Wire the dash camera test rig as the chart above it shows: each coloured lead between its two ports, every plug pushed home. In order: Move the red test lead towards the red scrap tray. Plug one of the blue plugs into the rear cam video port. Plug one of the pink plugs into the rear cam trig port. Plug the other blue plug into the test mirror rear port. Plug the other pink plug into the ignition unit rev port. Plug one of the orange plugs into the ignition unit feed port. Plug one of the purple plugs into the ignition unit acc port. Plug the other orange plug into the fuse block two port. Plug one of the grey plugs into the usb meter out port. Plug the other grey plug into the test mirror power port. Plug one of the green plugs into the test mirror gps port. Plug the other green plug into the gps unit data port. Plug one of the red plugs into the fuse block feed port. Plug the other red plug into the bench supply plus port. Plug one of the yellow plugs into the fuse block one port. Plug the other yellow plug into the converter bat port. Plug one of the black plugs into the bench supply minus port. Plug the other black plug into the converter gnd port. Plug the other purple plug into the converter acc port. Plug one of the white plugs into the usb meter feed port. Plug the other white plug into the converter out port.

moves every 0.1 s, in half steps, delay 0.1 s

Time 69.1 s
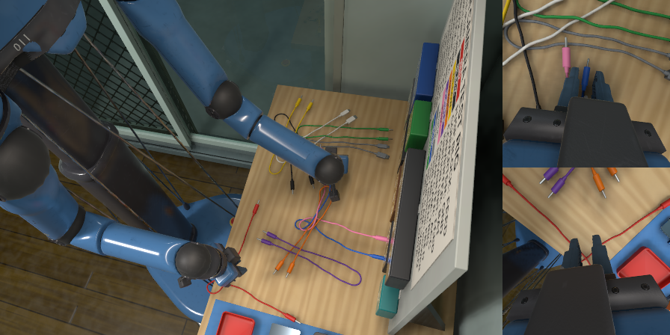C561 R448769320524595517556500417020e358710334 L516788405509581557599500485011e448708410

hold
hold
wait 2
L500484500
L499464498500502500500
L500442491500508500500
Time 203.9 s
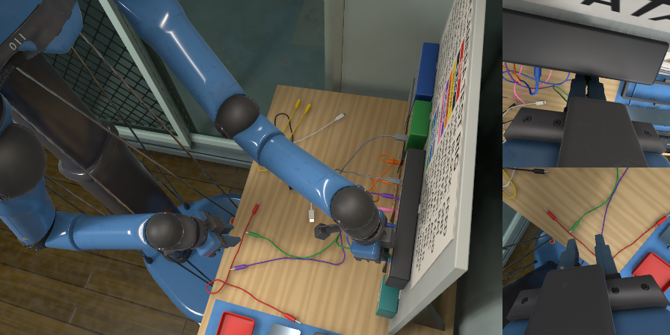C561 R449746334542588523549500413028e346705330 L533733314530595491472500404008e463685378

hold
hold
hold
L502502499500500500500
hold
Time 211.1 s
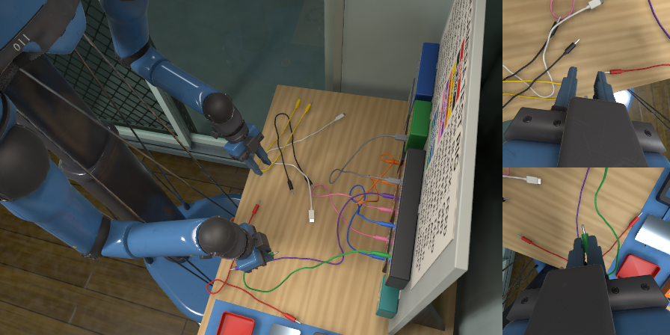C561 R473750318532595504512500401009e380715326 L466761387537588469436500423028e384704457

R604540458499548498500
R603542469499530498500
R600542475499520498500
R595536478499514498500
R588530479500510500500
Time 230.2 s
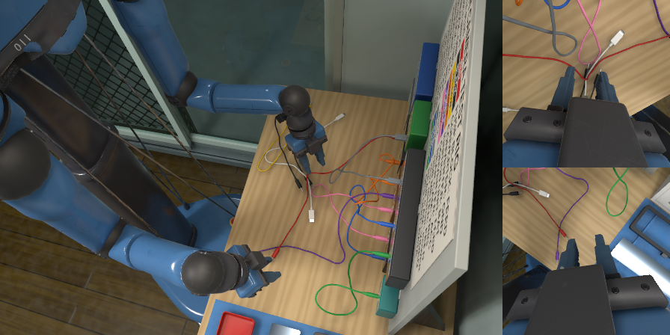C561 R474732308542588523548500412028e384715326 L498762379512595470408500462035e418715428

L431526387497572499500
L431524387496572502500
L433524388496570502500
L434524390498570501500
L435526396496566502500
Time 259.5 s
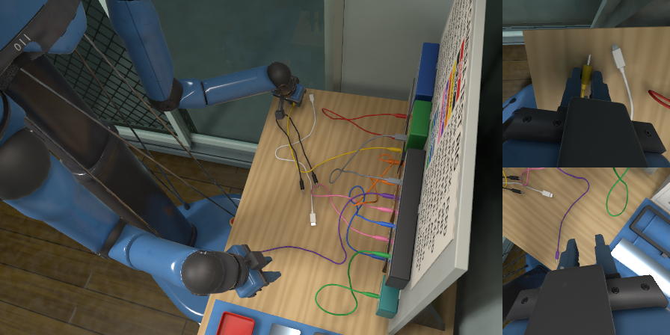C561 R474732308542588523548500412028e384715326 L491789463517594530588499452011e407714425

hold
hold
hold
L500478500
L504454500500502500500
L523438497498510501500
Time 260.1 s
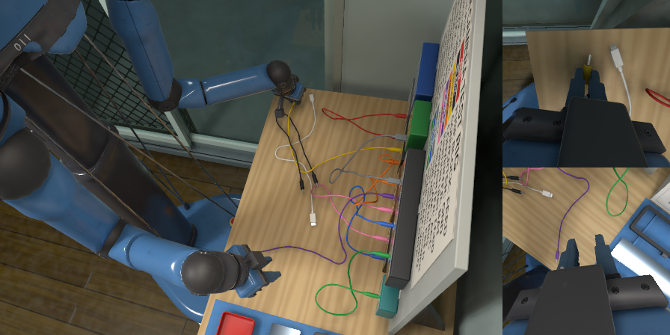C561 R474732308542588523548500412028e384715326 L492784463517594529588499452010e406714425

L545430495497522504500
L571440493496536505500
L589458490496550505500
L596462484499562503500
L592458477500570500500
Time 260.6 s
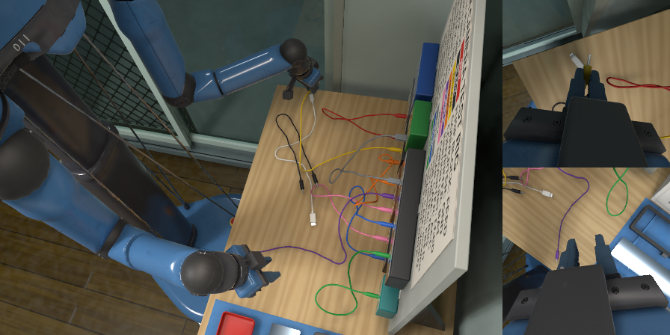C561 R474732308542588523548500412028e384715326 L511769460523595519563500422010e420715429

L584452466501572497500
L579448457502572495500
L575444454500568496500
L574442455501562497500
L570438457499552498500
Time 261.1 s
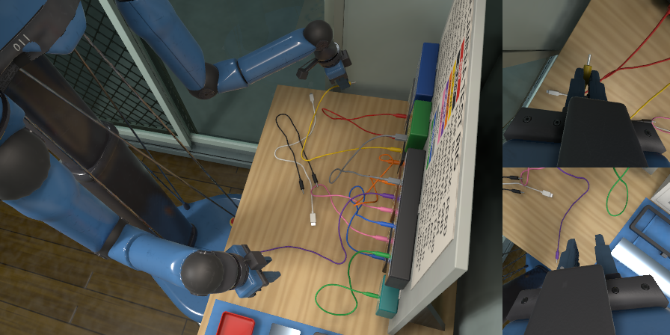C561 R473732308542588523548500412028e384715326 L533754449533594501502501400010e437713432

L564434458499542498500
L559428463499532498500
L558428464500524500500
L561440466500516500500
L566456471500510500500
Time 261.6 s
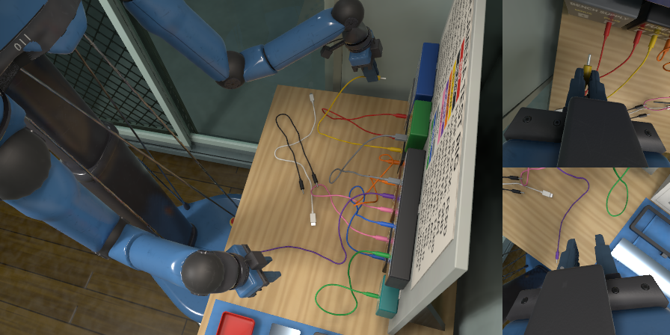C561 R473732308542588523548500412028e384715326 L551736438533594492474501404010e456706433

L561474478
L552488482
L537496490499500498500
L526496493
L513496495
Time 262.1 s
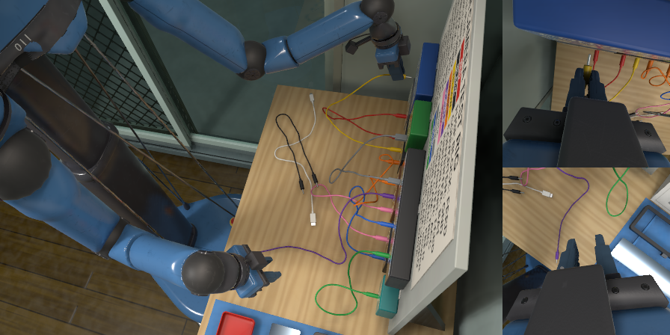C561 R474732308542588523548500412028e384715326 L563733434533594491471500404010e468700433

hold
hold
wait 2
L501500502
L504500503
L507498501498500501500
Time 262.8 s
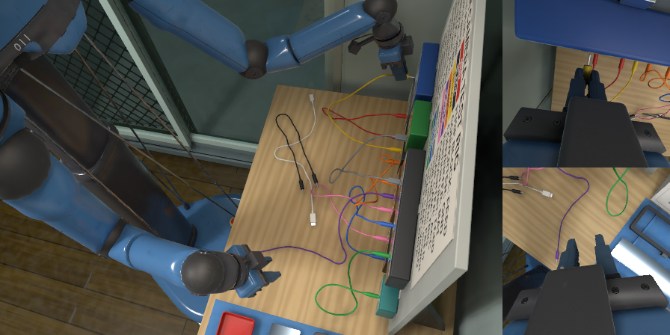C561 R474732308542588523548500412028e384715326 L564733434533594491472500404010e468700433

L508498498
L510498497
L512500496
L512500496
L514498497
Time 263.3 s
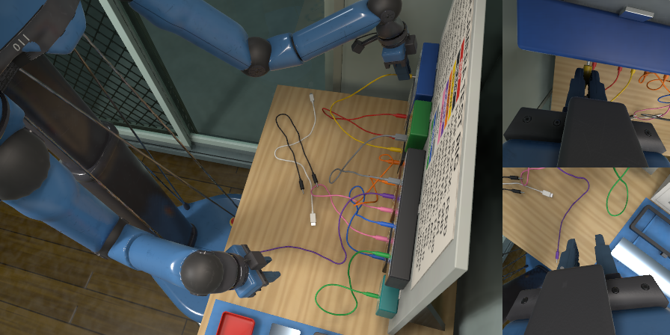C561 R473732308542588523548500412028e384715326 L566733433532594490472499404010e471698433

L516498496
L516498496
L518498495
L520498494
L524496494
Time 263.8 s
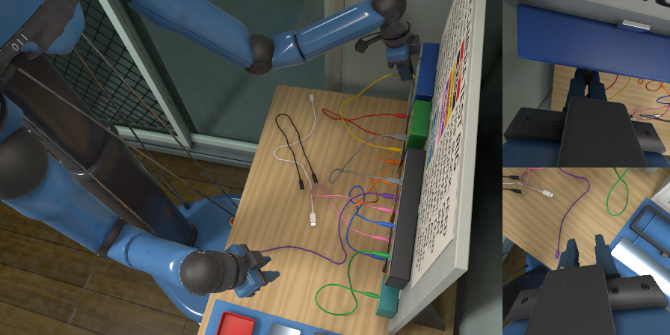C561 R473731308543588523548500412028e384715326 L567732433530595490472499404010e473696433

L528496492
L526496493
L528496492
L506504499500500500500
hold
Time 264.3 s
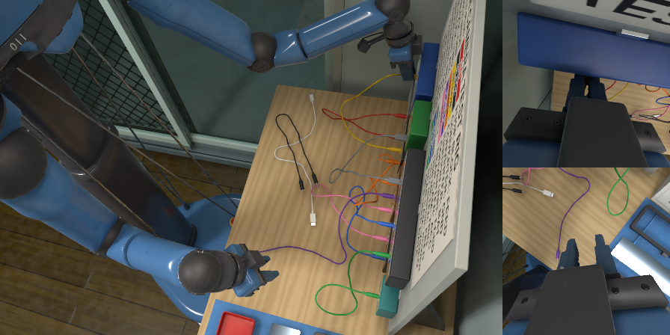C561 R473731309543588523548499412028e384715326 L568732433529595491472499404010e475695432

L505504497
hold
L507502496
hold
L502502499500500500500
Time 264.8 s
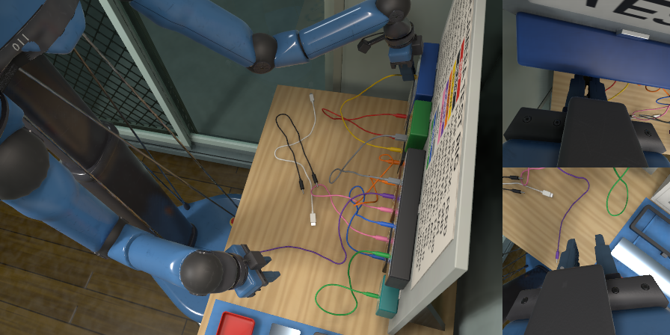C561 R473732308542588523548500412028e384715326 L568733433529595491472499404010e474695432

hold
hold
hold
hold
L500500500
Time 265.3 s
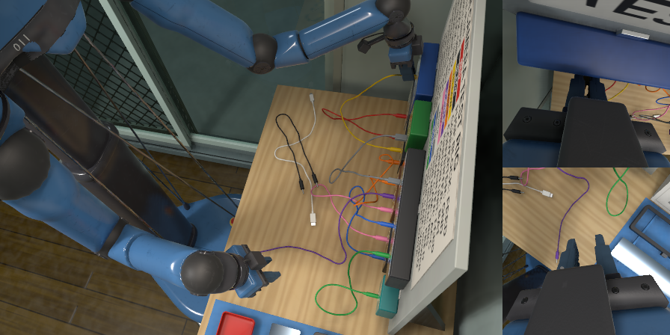C561 R473732308542588523548500412028e384715326 L568733433529595491472499404010e474696432

hold
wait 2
L500500500500500500518
L502500499
L504502500
hold
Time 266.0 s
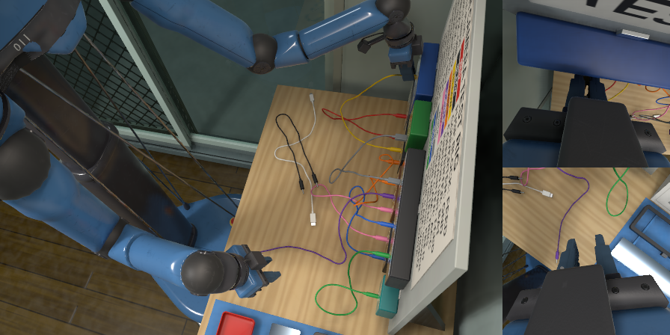C561 R473732308542588523548500412028e384715326 L568733433529595491472499404012e474695432

hold
hold
hold
hold
L486482503500500500497
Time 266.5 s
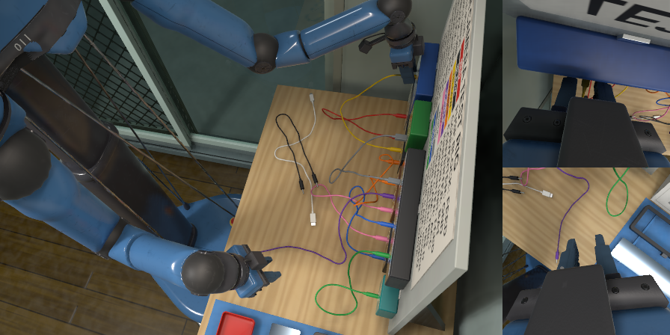C561 R474732308542588523548500412028e384715326 L569733433529595491472499404028e474695432

L471466508
L447468516
L424480519500502500500
L405500508499510498500
L398520490499518498500
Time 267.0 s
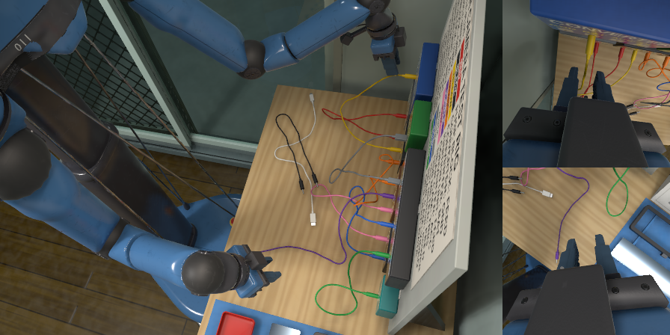C561 R474732308542588523548500412028e384715326 L553727436530595490469499405025e462703433

L406544461498530496500
L415560436497542495500
L419566427497546495500
L420566424495546496500
L420566424495546496500
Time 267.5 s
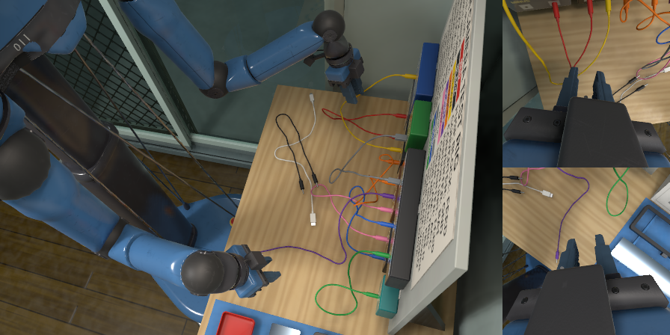C561 R474732308542588523548500412028e384715326 L529743420528593477437500423025e436713429

L419566427495544496500
L420566429495544496500
L419564427494544497500
L418564428494544497500
L419566429494544497500
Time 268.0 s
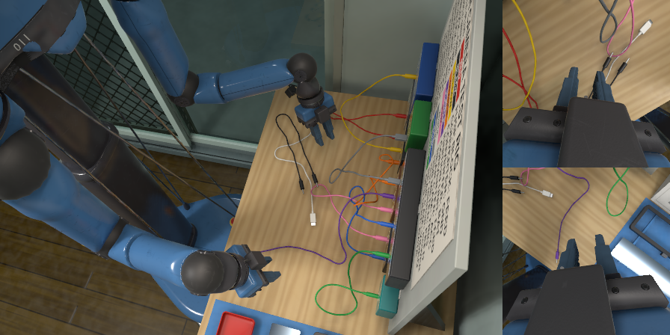C561 R473732308542588523548500412028e384715326 L506761400519591463410500456025e416715428

L424568431492542497500
L432570438493538499500
L453570461496526500500
L474568480497514499500
L491556491
